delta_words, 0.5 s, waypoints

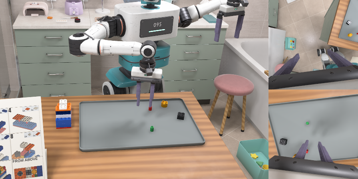R 81 750 1258, -1 100 0, -99 -1 10, 44. L 501 541 1601, 0 100 0, -87 0 -49, 128. Base. Camera 838, 2 48 88, 100 -5 0

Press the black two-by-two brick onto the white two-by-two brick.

R right 173 down 31 away 23 cw 7 L right 0
